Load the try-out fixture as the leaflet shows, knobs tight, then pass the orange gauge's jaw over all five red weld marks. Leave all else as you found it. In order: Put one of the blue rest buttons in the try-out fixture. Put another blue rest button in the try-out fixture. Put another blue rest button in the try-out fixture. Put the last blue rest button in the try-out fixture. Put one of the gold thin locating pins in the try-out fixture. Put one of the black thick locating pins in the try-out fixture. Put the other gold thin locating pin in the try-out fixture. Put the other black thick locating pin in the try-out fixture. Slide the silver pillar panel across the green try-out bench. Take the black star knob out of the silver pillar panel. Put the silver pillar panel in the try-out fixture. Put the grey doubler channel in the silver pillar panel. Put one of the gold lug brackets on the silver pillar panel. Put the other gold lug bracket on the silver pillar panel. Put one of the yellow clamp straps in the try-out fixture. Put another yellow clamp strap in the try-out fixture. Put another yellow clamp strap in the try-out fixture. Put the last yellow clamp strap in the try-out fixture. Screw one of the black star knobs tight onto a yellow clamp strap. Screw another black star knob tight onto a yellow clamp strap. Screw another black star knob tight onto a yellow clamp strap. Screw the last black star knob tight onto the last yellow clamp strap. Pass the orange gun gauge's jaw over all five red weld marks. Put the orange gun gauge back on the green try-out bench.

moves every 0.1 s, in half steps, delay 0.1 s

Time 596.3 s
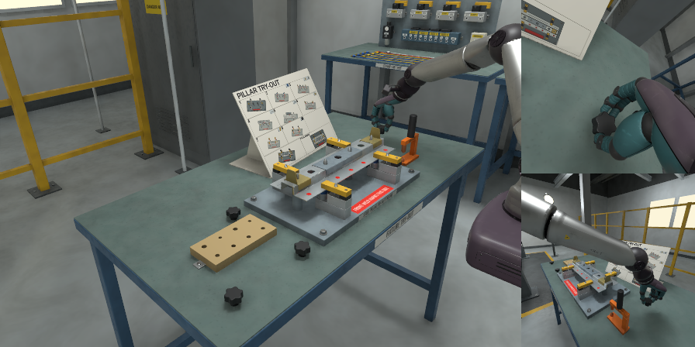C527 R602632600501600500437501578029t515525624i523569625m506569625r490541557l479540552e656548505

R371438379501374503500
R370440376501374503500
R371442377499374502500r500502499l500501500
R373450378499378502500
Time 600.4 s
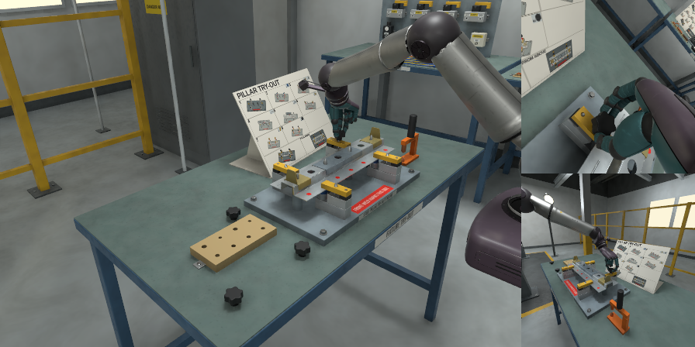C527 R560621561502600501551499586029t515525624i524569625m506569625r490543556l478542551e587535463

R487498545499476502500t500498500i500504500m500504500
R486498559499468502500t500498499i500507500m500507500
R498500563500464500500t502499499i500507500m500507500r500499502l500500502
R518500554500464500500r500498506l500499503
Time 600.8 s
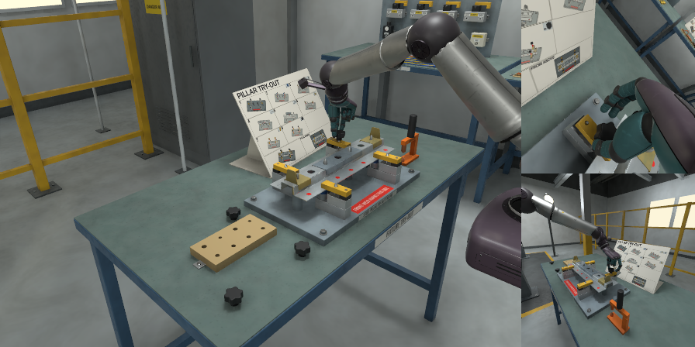C527 R557621567500600500540500591045t515514625i524573625m506573625r490543556l478542551e589536469

R536500538500462500500t500505500m500502500r500499504l501498506
R546498516500462500500t498507500r500497504l500499503
R550500493500462500500t494507500r500498504l501498503
R538502468500460500500t491503500l501499503
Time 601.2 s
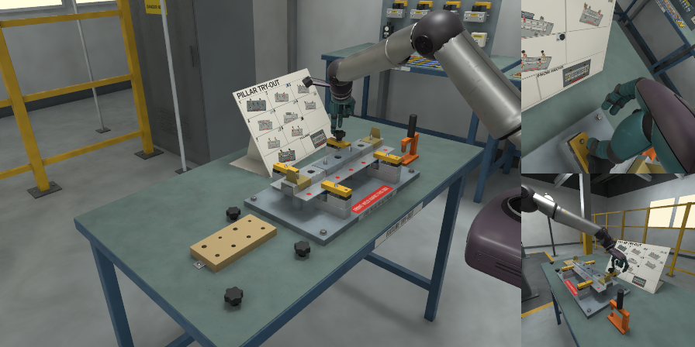C527 R561620573500600500522500597041t523520624i524576625m506576625r490540562l478540556e595532472

R520504452500460500500t489497500
R491504442500460500500t492493500r500500502
R467502448500460500500t495490501r500501501l500500501
R448502462500460500500t499489501r500501501
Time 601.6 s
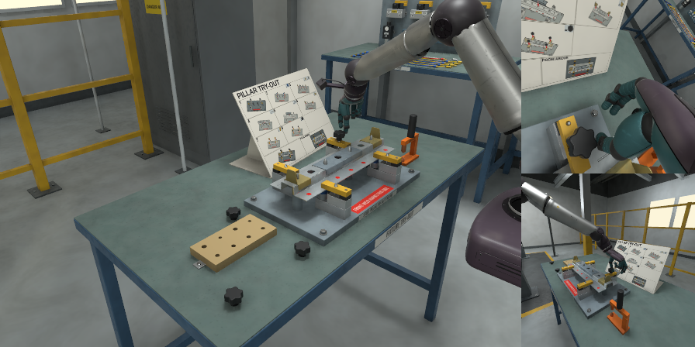C527 R565621567500600500502500600037t510524623i524576625m506576625r490539565l479539559e602526469

R437500481500460500500t503491501
R435502506500462500500t507494501
R444500526500462500500t510499501
R463500542500462500500t510505501
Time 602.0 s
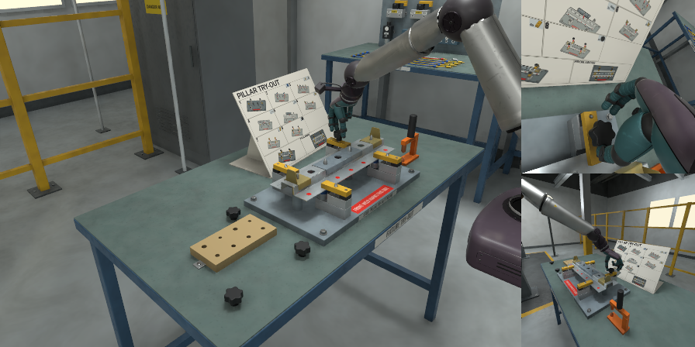C527 R556621564500600500482500598054t509508624i524576625m506576625r490540566l479539560e604527472

R486498550502462501500t507509500
R514500544502462501500t503512500
R535498533502462501500t499512499
R547498510500462500500t496509499
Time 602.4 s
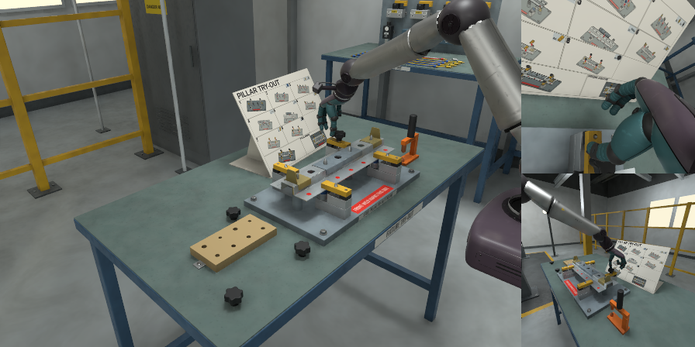C527 R552621571500600500463500593046t523515625i524576625m506576625r490540566l479539560e611529481

R551500487500460500500t493503500
R539500462500460500500t491497501
R521502445500460500500t491491502
R494502437500460500500t495486502
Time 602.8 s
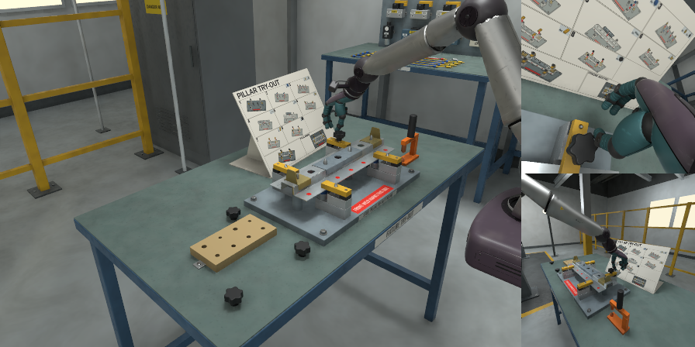C527 R560621570500600500445500584031t515530623i524576625m506576625r490540566l479539560e624527484

R470502438499460502500t499485502
R448502453499460502500t504487501
R438500472499462502500t508494501
R437500498500462500500t509500500
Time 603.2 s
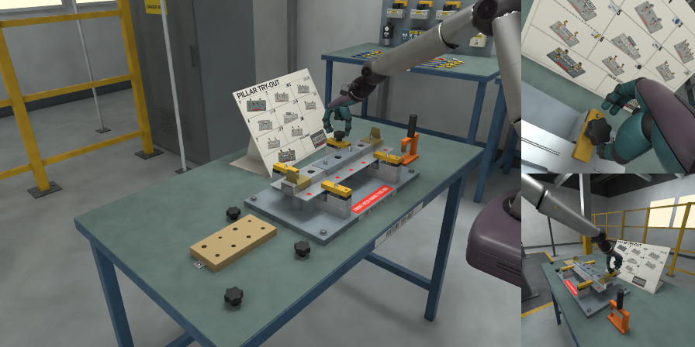C527 R556621562500600500429500570052t507510624i524576625m506576625r490540566l479539560e629528487

R448500519500462500500t509506500
R468498537502462501500t505510500
R492498544502462501500t501512500
R519498540501462503500t497512500
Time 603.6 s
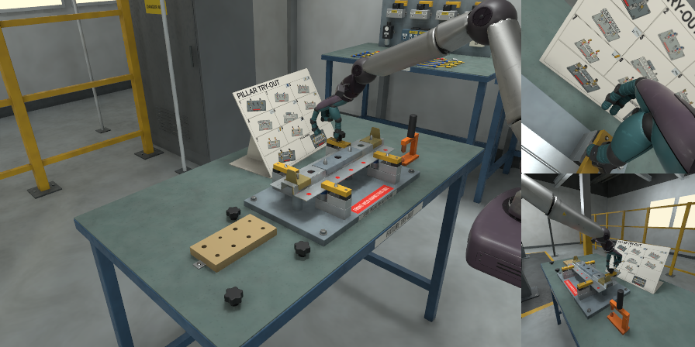C527 R548621564501600499416501555051t522510624i524576625m506576625r490540566l479539560e630535495

R539498528501462503500t495508499
R552500506501460503500t493502500e569536536
R555500482502460501500t491496500e570522522
R545502459500460500500t492490501
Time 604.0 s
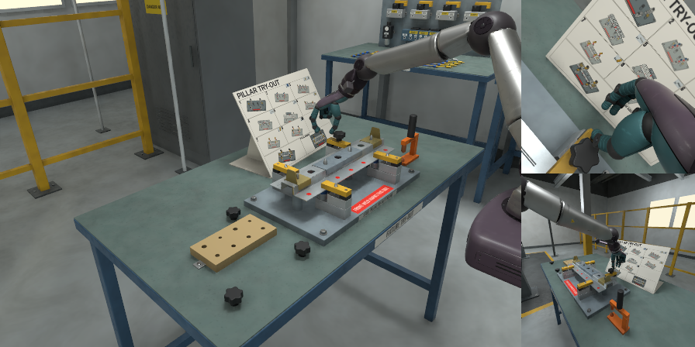C527 R552621568500600500407500538031t518531622i524576625m506576625r490540566l479539560e639541501

R528504440500460500500t496484502
R501504432500460500500t501483503
R476502432498462499500t506487502
R457500449500462500500t509494501
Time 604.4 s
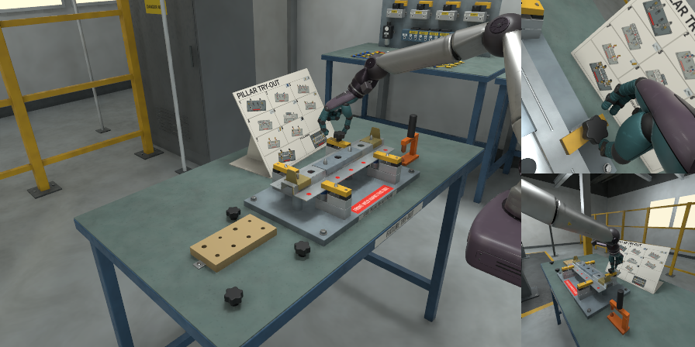C527 R557621561500600500402500518048t506513624i524576625m506576625r490540566l479539560e645541501

R445500467498462499500t510501501
R446500495499462502500t508507501
R454498518499462502500t504511500
R474500534502462501500t499514500
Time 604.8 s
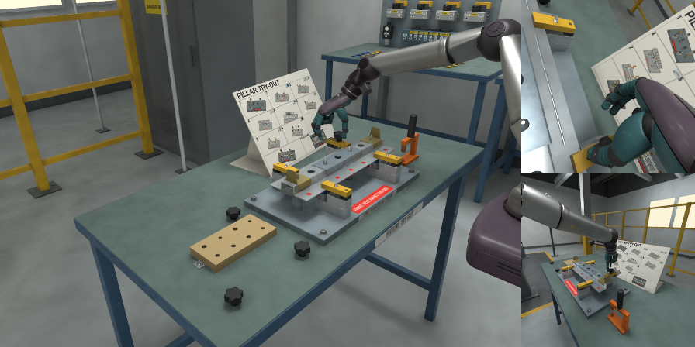C527 R549622556501600499400501498056t521506625i524576625m506576625r490540566l479539560e640547506

R497500542502460501500t496512499
R526502540502460501500t491506499
R547502526500460500500
R559502505500462500500t490495501
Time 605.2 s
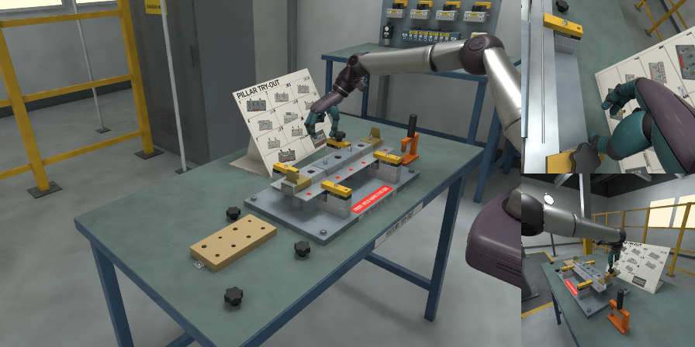C527 R548621561500600500402500478034t520527623i524576625m506576625r490540566l479539560e636556510

R562502482500462500500t494490502
R553502458500462500500t498485503
R541502443500462500500t504484503
R528500445499472502500t508489502
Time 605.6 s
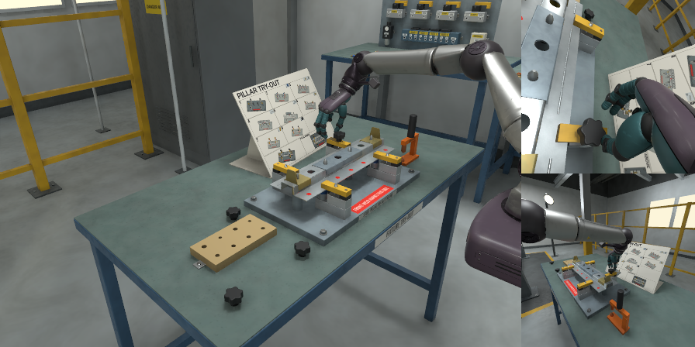C527 R556622560500600500409500459044t504518624i524576625m506576625r490540566l479539560e641556511

R522498464t512497501
R514496503t510502500
R508496536t506505500
R503496540t500505500
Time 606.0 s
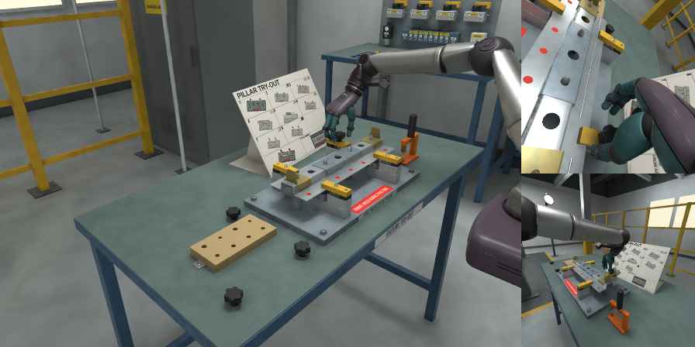C527 R560622556500600500413500451050t516512625i524576625m506576625r490540566l479539560e642556511

R499498527t498505500i500495500m500495500
R500500509t498505500
R502502501t499505500i500495500m500495500
Rt500506500i500495500m500495500
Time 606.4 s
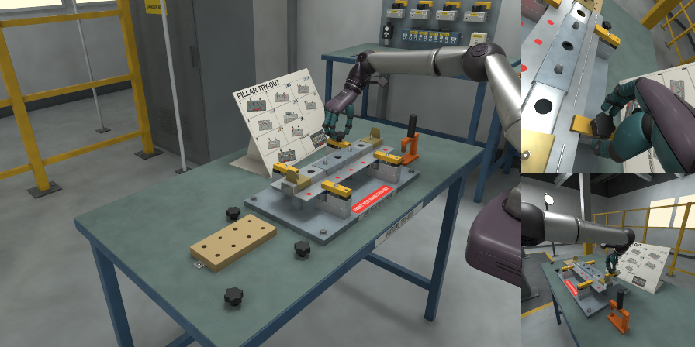C527 R560622560500600500413499450039t515518625i524572625m506572625r490540566l479539560e640559512

R501502498t500505500i500495500m500495500
Rt500506500i500495500m500500499
Rt500502499i500499499m500499499
Rt501513497i499495499m500493498r500500499l500500499
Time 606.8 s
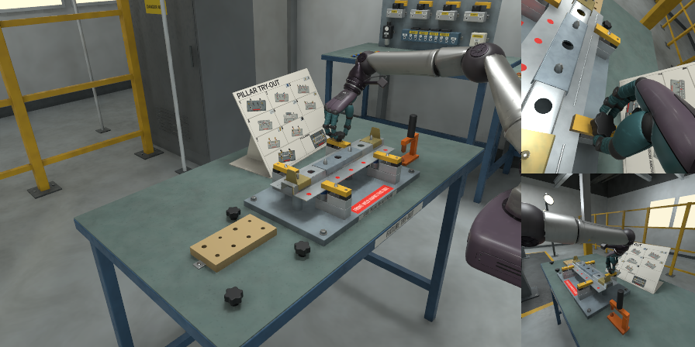C527 R560622560500600500413500451031t515523625i524568625m506570625r490540566l479539559e640559512

Rt502524493i498489497m500487496r500500497l501500497
Rt503532489i498484495m499484494
Rm499484494r500500497l501501497
Rr500500497l501500497
R504498497r500500497l500500498
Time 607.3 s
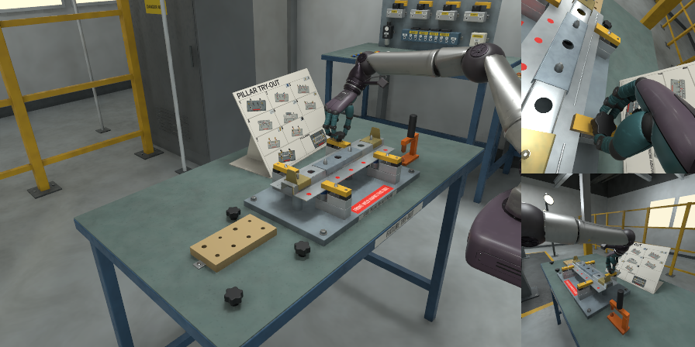C527 R560622560500600500413500451029t515524624i524567625m505569625r490540562l479539556e640559512

Rr500500497l500500498
hold
Rr500501497l500501498
hold
hold
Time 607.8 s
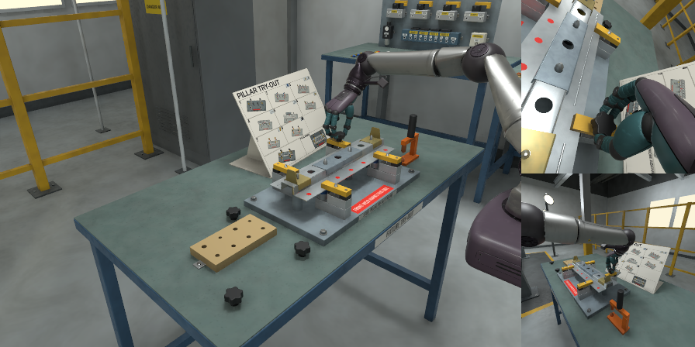C527 R560622560500600500413499451029t515524624i524567625m505569625r491541558l479540553e640559512

R501498498501546498500i498484495r499501499l500501499
R501498498501594498500
R502500496501636498500
R502500496500650500500r500501499l500501499
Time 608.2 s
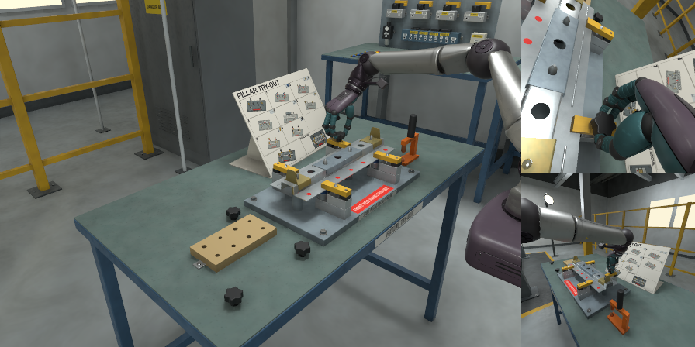C527 R560622561501600500403501475028t514524624i525567625m505568625r490542557l478541552e646549507

R502500496502648501500
R504502497502640501500
R504502497502628501500
R504500497502616501500t509530490r500501500
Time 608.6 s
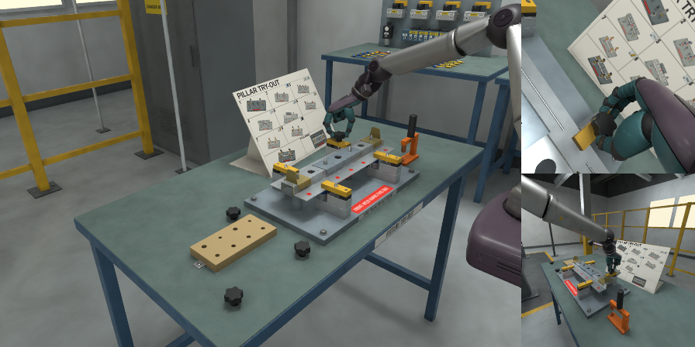C527 R560622560501600499414502551027t510525624i525566625m505568625r490542556l478542551e636529490

R504500497502608501500
R504500497502604501500t512530490
R504498497503604499500
R504498497503606499500t513530489i496485495
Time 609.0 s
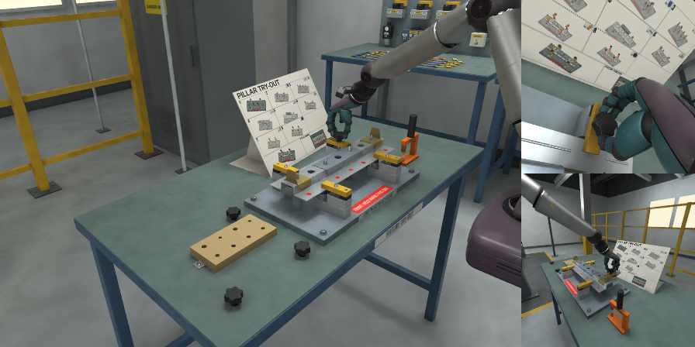C527 R560622560500600498456501590026t509526624i525566625m505568625r490543556l478542551e613523473

R503498499502614496500e353540419
R504498500502630496500t516529490i496484495
R504496500502644496500
R503496499502656496500t520529490
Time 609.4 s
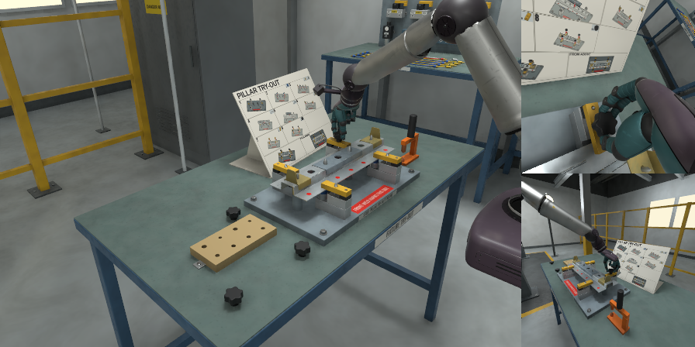C527 R560623560499600498516502599025t506527623i526566625m506567625r490543556l478542551e591530463

R502496496502642496500t522530489i495483494
R500496496502600496500
Rt526530489
hold
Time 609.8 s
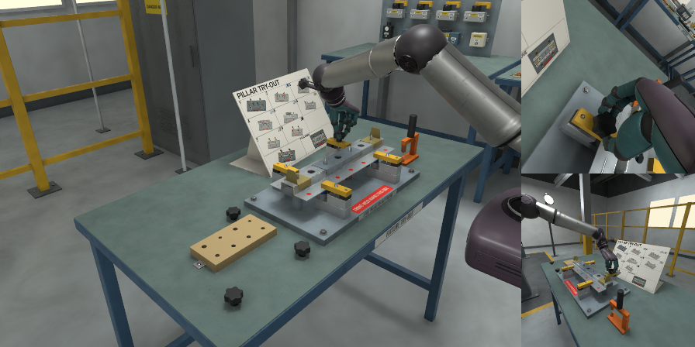C527 R560623561499600500574500567024t501528622i527565625m506568625r490543556l478542551e580543465

hold
Ri494483494m499484494
hold
R503496495500490500500t517518496i496489496m499490497
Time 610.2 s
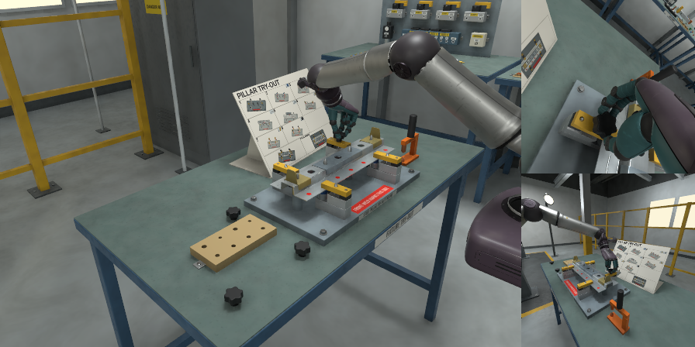C527 R560623561500600500577500564023t501528622i527565625m506568625r490543556l478542551e579544465

R504496497500448500500t503503500i499498500m500498500
R503496495500420500500t500498500i500502500m500502500
R503496495498430499500t500496500i500504500m500504500
R502498496500456500500t501491500i500507500m500508500r500499501l500499501
